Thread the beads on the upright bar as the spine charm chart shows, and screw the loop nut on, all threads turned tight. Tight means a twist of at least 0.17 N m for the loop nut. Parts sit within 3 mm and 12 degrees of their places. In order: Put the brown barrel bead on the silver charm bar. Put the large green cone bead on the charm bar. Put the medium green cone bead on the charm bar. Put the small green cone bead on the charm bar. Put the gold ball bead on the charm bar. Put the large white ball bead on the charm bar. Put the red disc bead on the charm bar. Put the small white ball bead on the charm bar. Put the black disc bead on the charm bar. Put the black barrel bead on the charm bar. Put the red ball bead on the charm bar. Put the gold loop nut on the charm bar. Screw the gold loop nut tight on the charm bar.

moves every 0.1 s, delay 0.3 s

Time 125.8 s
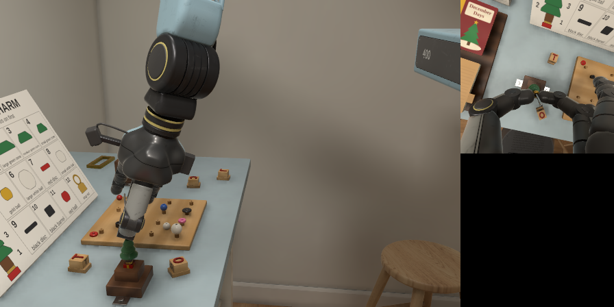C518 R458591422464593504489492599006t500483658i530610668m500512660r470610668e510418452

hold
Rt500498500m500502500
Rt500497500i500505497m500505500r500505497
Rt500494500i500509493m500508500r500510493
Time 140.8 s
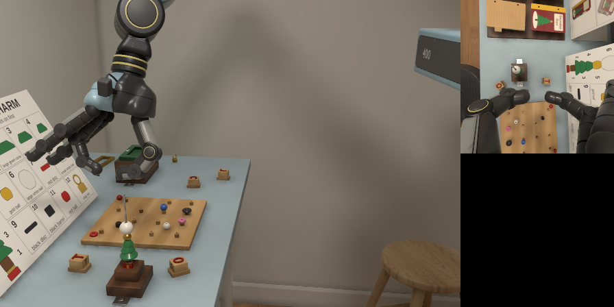C518 R447574438488594467401489506025t500475658i530625657m500523660r470622659e524428505

R489515511509464503500
R489515512508463504500
R490515512507463504500
R490517512506463504500
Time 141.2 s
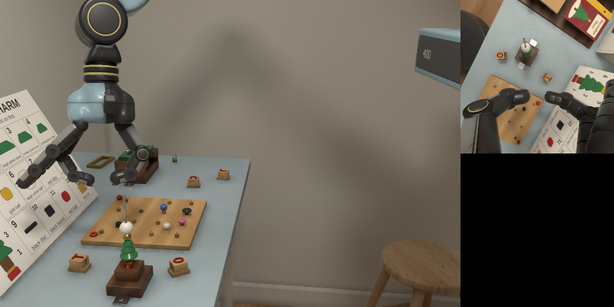C518 R443579443501598479411491455025t500475658i530625657m500523660r470622660e517438504

R490517513505463504500e493522504
R490517514504463504500
R491518514502463504500
R491519513502463504500
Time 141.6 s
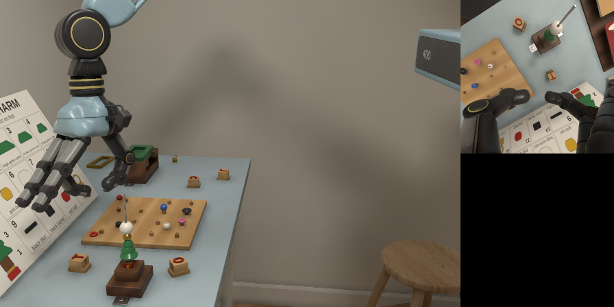C518 R439586449504599489448493415025t500475658i530625657m500523660r470622660e513447504

R493519513502463503500e498524508
R494519512501464503500
R495520511501466502500
R496519509501470502500
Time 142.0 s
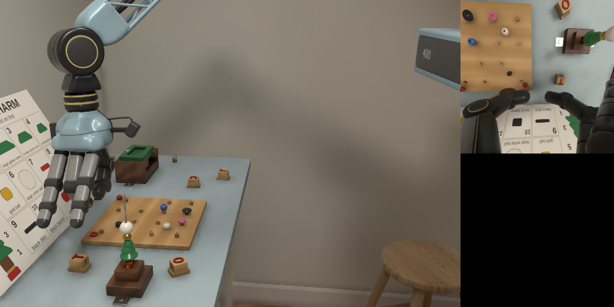C518 R435592454504600493492494401025t500475658i530625657m500523660r470622660e512454506

R497520506500475502500
R498519506500481502500e500519506
R499518504500487501500
R499514502500493501500
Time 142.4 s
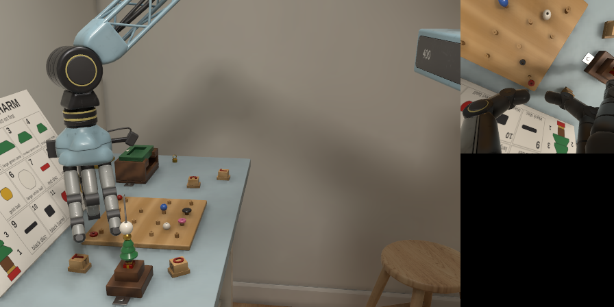C518 R433601458503600497544495410025t500475658i530625657m500523660r470622660e511466509

R500509500500497501500
hold
hold
R500500500
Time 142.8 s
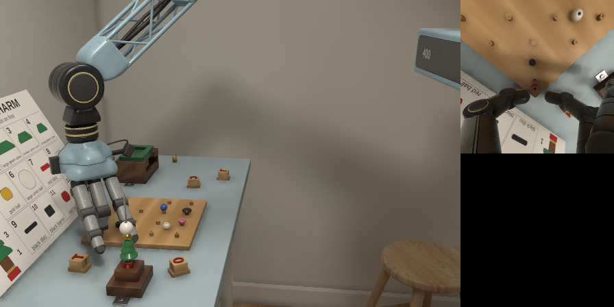C518 R432608460503600497558495419025t500475658i530625657m500523660r470622660e511471510

hold
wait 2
R500500500
R499501501
R499503501501500500500
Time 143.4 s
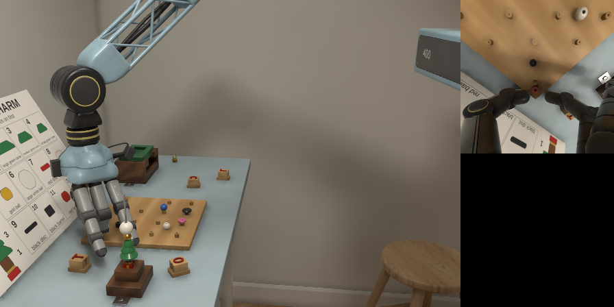C518 R432609460502600497558496419025t500475658i530625657m500523660r470622660e511471510

R499505501
R500506500
R500507500
R500507499
R500506499
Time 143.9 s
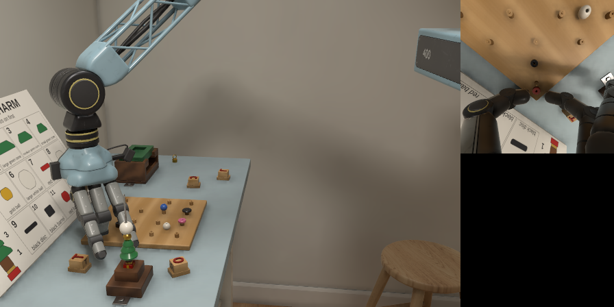C518 R432610460502600498558497419025t500475658i530625657m500523660r470622660e511472510

R500505500
R500504500
hold
Rt500499502
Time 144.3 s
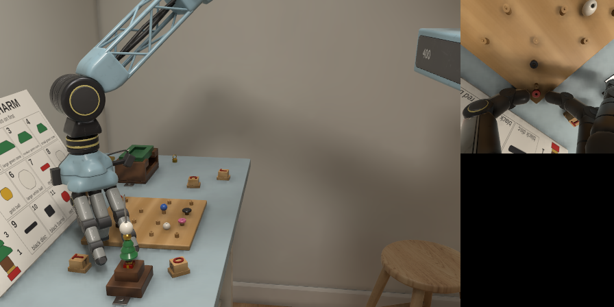C518 R432613460502600498558497419025t500475657i530625657m500523660r470622660e510474509

Rt500501502m500498501r500503497
R501502500t500503501m500496500
R501501500m500495500
Rt500504501m500495500
Rm500495500
Rt500503501m500495500
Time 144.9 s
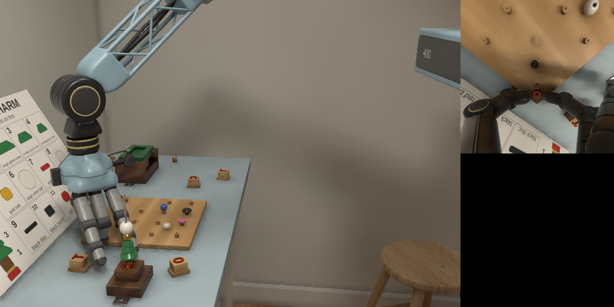C518 R432613460502600498558497419021t500477657i530625657m500521660r470621660e510473509

Rt500503500m500495500
R501501499t500503500m500495500
Rt500503500m500495500
Rt500500499i500498502m500498499r500502498
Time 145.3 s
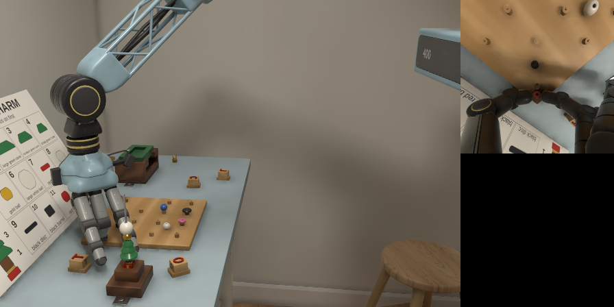C518 R432613460502600498558497419012t500480657i530625657m500515660r470621660e510473509

Rt500500499i500495505r500501499
Ri500494505r500499500
R500501500i500496503m500499499
R500501501
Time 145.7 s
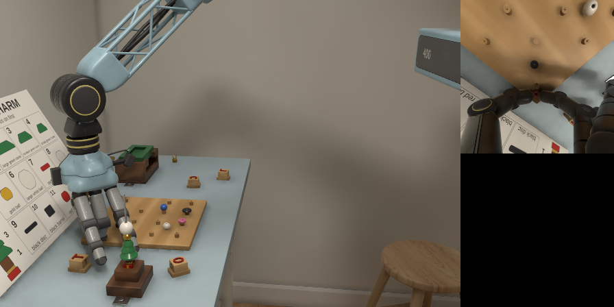C518 R432613460502600498558497419009t500480658i530624657m500513660r470620661e510473509

Rr500503498
R500500500t500502500i500503497m500497499r500503497
R500499500i500501499m500496498r500501500
R500496500t500503499i500499501m500495498r500498502
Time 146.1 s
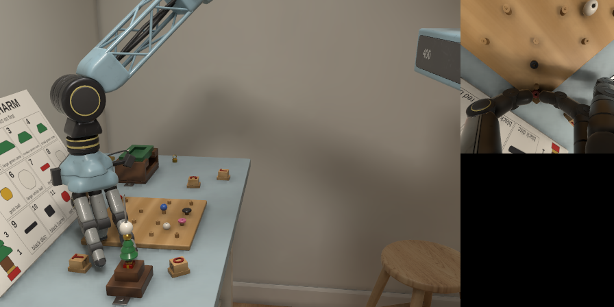C518 R432613460502600498559497419010t500480657i530615665m500513660r470615665e510474509

R500490500t500504499i500499501r500497502
R500483500500501500500i500499501r500495503
R501475499500504500500r500495504
R501470498500508500500i500498501r500494504e506479503
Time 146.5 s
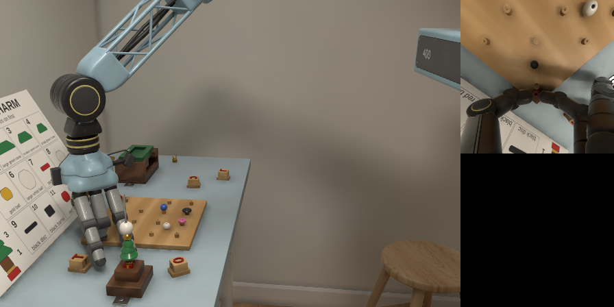C518 R432612460502600498559497419009t500480658i530612668m500513659r470614666e510473509

R503471497499515500500r500494504
R504475496499522499500i500499501r500497501
R505479495500526499500i500496502r500498501
R506480494500528500500r500498501
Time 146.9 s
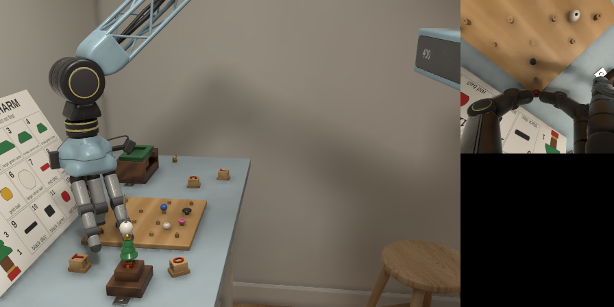C518 R432601460501600497552497415009t500481658i530609669m500513660r470608670e512464510

R508481494500528500500i500498501r500496502e504476495
R508481494500528499500i500496502e505478496
R508483493500528499500
R508484492500529500500i500496502r500497501
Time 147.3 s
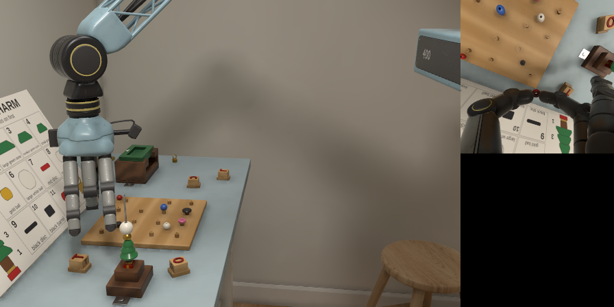C518 R434593458500600497517497401009t500481658i530605671m500513660r470604672e514453508

R509484491499528500500i500496502r500497501
R509484492499528500500e504476490
R509485493500528499500i500496502r500498501e504477489
R510485491500528499500e504476487
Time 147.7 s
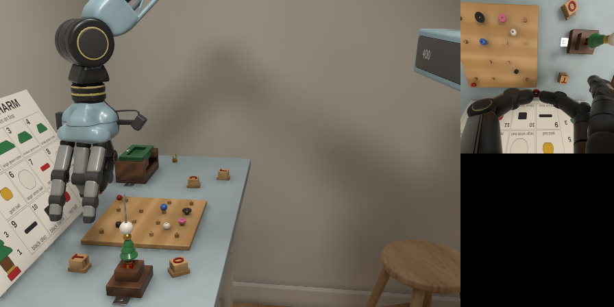C518 R437587455499600497481497402009t500481658i530602673m500513660r470600674e515445505

R510486491500528499500e504476485
R510486491500528500500e504476484
R509487492500528500500e504476483
R510487491500528500500e504477482
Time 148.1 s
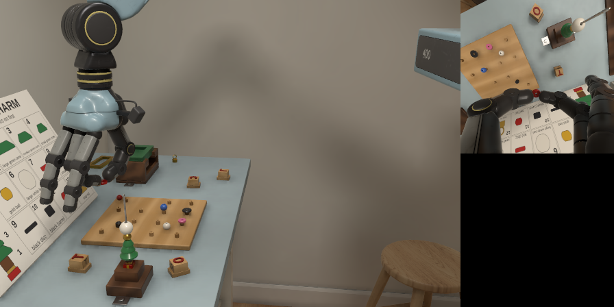C518 R441581452498600497444497417009t500481658i530598675m500513660r470597675e517435500

R510488491500528499500e504478481
R510488490500528500500e505478480
R510489490500528500500
R511489490500528500500
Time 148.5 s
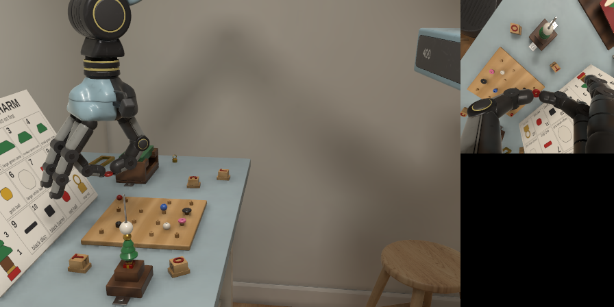C518 R445575448497600498416496446009t500481658i530598675m500513660r470597675e518425493

R511490490500529500500
R511491489500528500500
R511493489500526500500
R510495489500524500500e502488480
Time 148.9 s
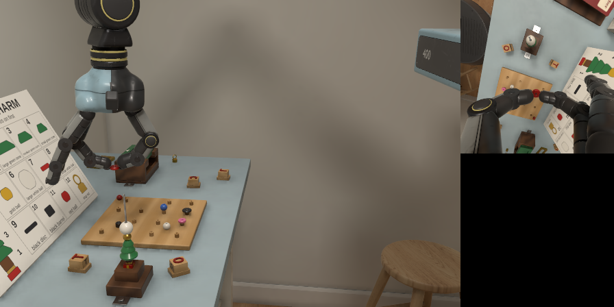C518 R449571444496600499401496484009t500481658i530598675m500513660r470597675e520416484

R509498490500521500500
R509503490500516500500
R507507490500510500500
R506508492500506499500
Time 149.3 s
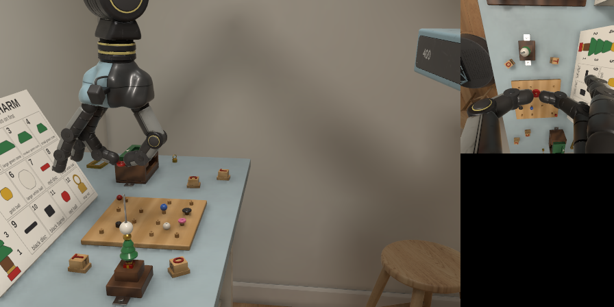C518 R454568440496600501403496526009t500481658i530598675m500513660r470597675e522408472

R504506496
hold
hold
hold
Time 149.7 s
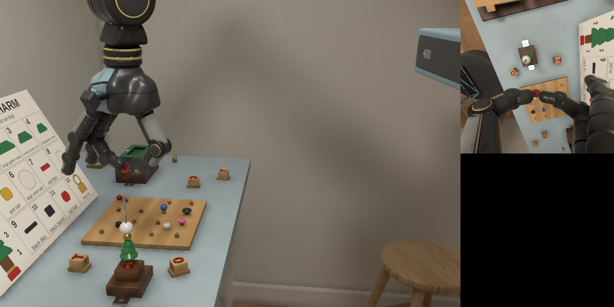C518 R457570436497600502408496539009t500481658i530598675m500513660r470597675e520408468

hold
R500500500
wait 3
R500500491
R501500481
R501499471
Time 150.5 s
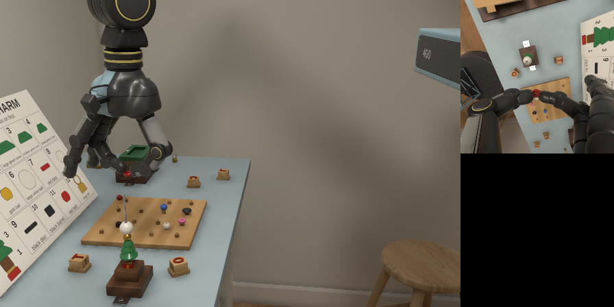C518 R457570436497600501408497539009t500481658i530598675m500513660r470597675e520408468

R501500470
R501503476e495502485
R501507485e495505490
R500505493e497503495
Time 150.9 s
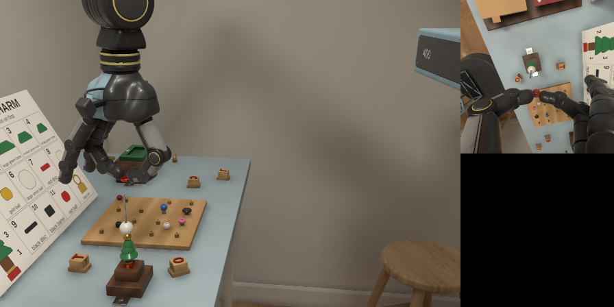C518 R458570426497600502408497539009t500481658i530598675m500513660r470597675e519408461

R500502497e499501498
Re500500501
hold
hold
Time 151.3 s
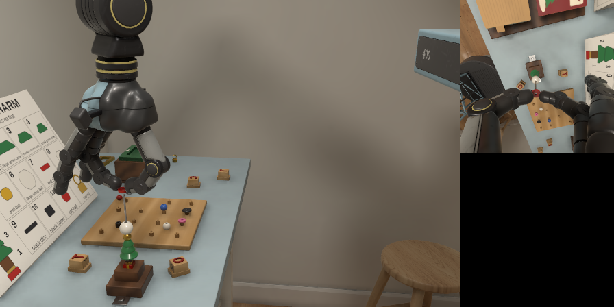C518 R458572422497600502408496539009t500481658i530598675m500513660r470597675e517409458

R501502500
R500504500
R500506501
R500506501
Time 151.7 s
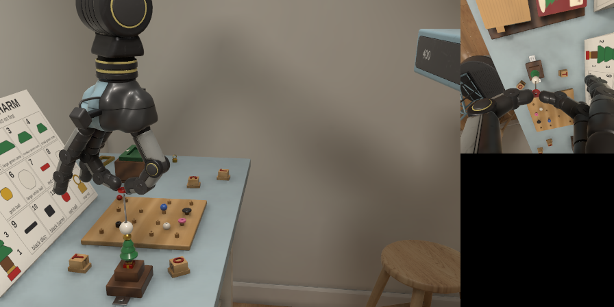C518 R458573422497600501408496539009t500481658i530598675m500513660r470597675e517410458

R501505501
R500505500
hold
hold
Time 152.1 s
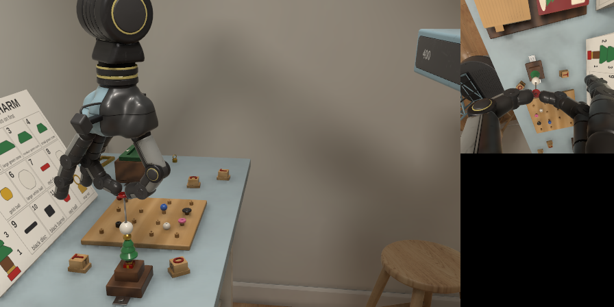C518 R458575422497600501408497539009t500481658i530598675m500513660r470597675e516411458

R500500501
R500500500
hold
R500500499
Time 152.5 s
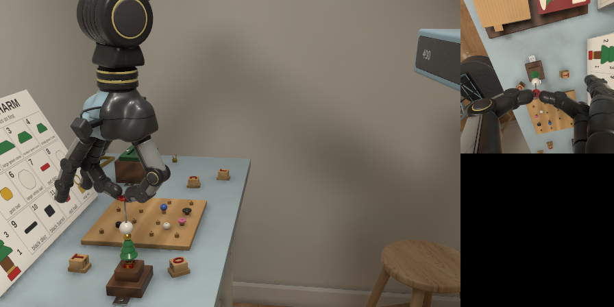C518 R458576422497600501408497539009t500481658i530598675m500513660r470597675e515412458

R500506500
R500512500
R500518500
R500518500e491511496
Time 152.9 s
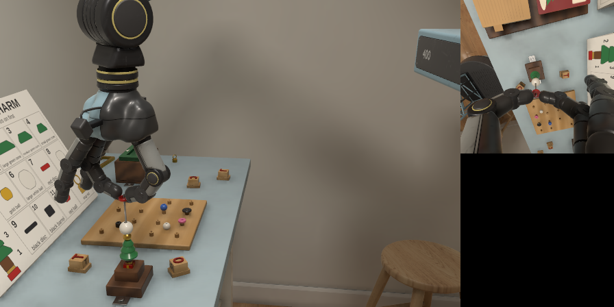C518 R458577422497600501408497539009t500481658i530598675m500513660r470597675e515412457

R501516501e492510497
R500512501t500503498m500496498e494507497
R501507500t500501500m500499500e497504498
Rt500499500m500501500e499501499
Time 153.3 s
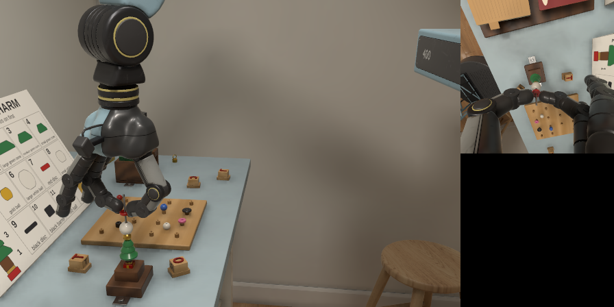C518 R458584422497600501408497539009t500481658i530598675m500513660r470597675e511417456

hold
Rt500498500m500501500
Rt500496500i500512493m500506500r500513493
Rt500494500i500517490m500508500r500519489
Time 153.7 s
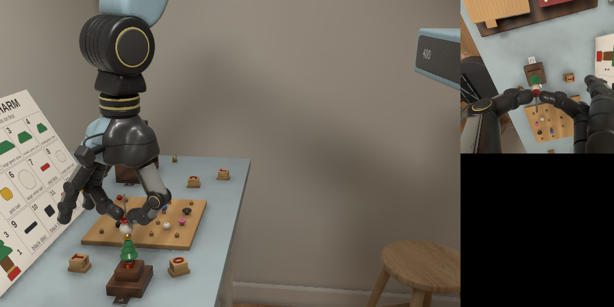C518 R458585422497600501408497539010t500481658i530598675m500514660r470597675e511418456

Rt500496500i500519488r500519488
Rt500498500i500515489r500515489
Ri500510492r500510492
Ri500507494r500507494
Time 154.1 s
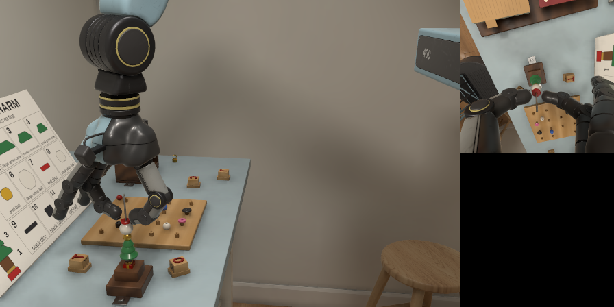C518 R458585422497600501408497539021t500476658i530613666m500520660r470613666e511418455

hold
Rr500502498
hold
hold
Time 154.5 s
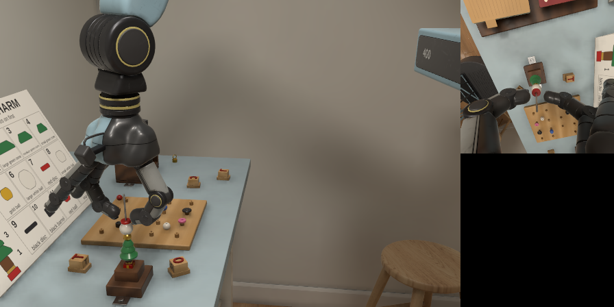C518 R458585422497600501408497539023t500476658i530624658m500522660r470624658e511418455

R502493504
R504485509
R506476516
R508471520500501501500m500501500e521478520
R510468525498503502500e527475528
R512470529494505503500e530475535
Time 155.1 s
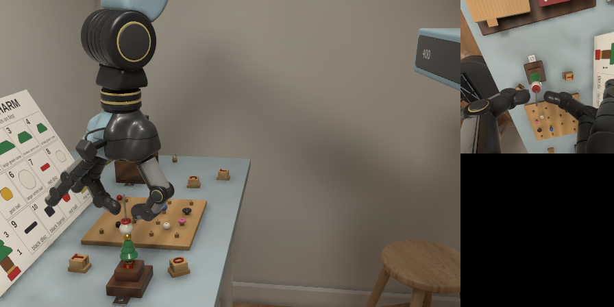C518 R459583424497600502408496539023t500476658i530624657m500522660r470624657e512415457

R511483530491509505500e526483537
R509497526488512507500e519492537
R508507522488513508500
R507509520488514509500
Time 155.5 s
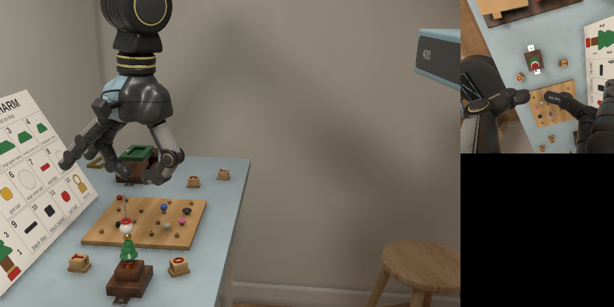C518 R462570433494600499409495542024t500476658i530624657m500523660r470624657e523405467

R508510518489515509500
R507511518490515509500
R506513517492516510500
R505514515493517510500
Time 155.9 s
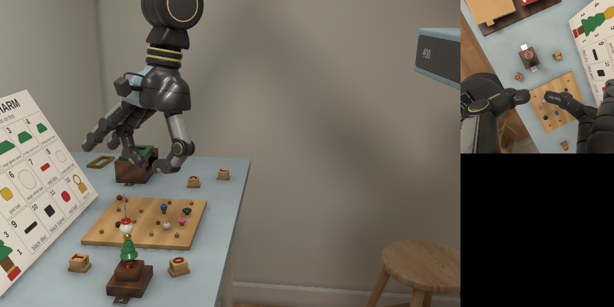C518 R465571442481597485419493558024t500476658i530624657m500523660r470624657e529403478

R504514513495518509500
R504514514497518508500
R504515514498518507500
R503516513499519506500
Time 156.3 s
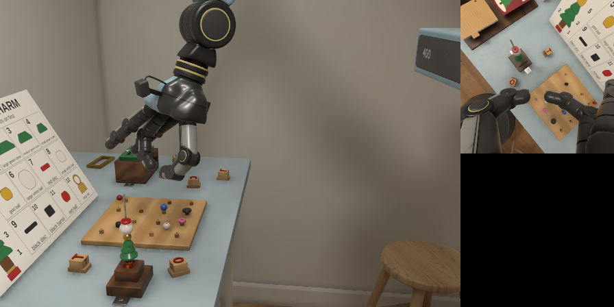C518 R468577449463591480438492578024t500476658i530624657m500523660r470624657e527404477

R502517512500520505500
R501518511502520504500
R500518510503520503500
R500519510503520501500
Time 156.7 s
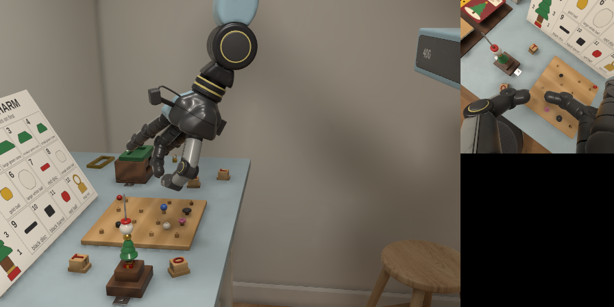C518 R469582455452587486458491590024t500476658i530624657m500523660r470624657e521408471

R499519510502521499500
R498520509502521498500
R498521509503520498500e483520462
R498522508502519497500e485520462
